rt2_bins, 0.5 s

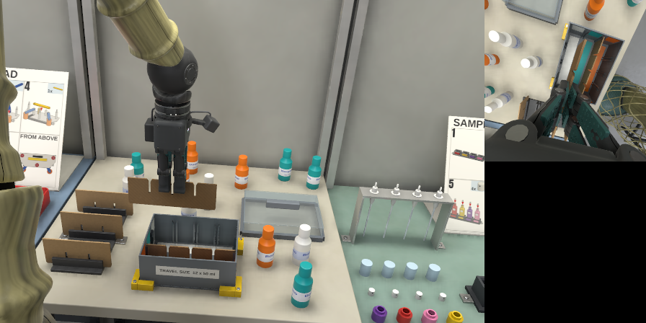R 563 -485 171, 1 0 -100, -92 38 0, 2. Camera -192 -316 639, 81 -34 -47, -35 -93 7

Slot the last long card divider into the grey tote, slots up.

0 104 102 108 128 128 128 255
